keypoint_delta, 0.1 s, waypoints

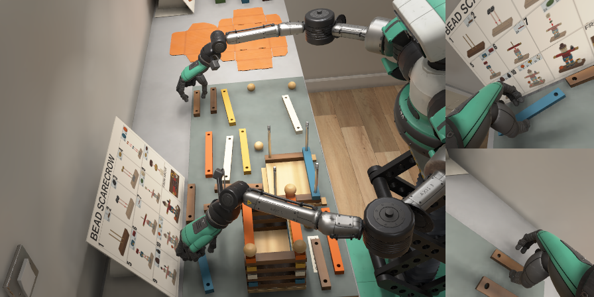R -194 981 1368, 0 100 -1, -100 -1 -5, 44, tips 14 17 124, 24 76 126, 6 76 125, -9 40 66, -21 39 59. L -152 993 718, 1 100 1, 98 -1 22, 37, tips 15 -21 125, 23 -73 125, 6 -73 125, -10 -40 66, -21 -39 59. Base. Camera 1886, -6 67 74, 100 10 0

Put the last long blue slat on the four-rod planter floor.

R500501501495499498504499499t500500500i500500500m500500501r500500499l501500500 L500517501492501498506501502t500495500i500505500m500504500r500500499l500500500 B500500500
